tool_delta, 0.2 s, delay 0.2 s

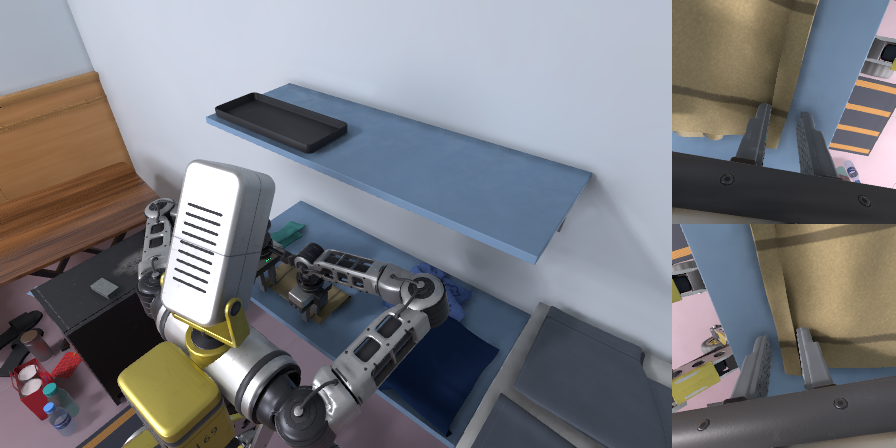R -89 856 687, -7 100 5, 65 1 76, 26. L -218 856 797, 2 100 -3, -65 -1 -76, 26. Base. Camera 873, -2 63 78, 100 3 0

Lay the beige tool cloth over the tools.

R500498497 L500502499500500500500 B500500500
